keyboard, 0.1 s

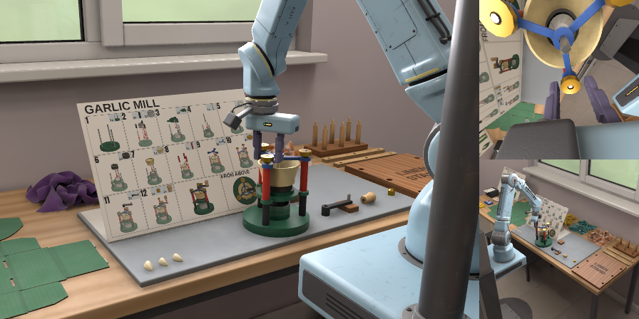R 47 305 1057, 0 100 0, 89 0 -45, 36. Base. Camera 1252, 0 29 96, 100 -1 0

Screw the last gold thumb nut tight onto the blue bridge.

> s4 q12
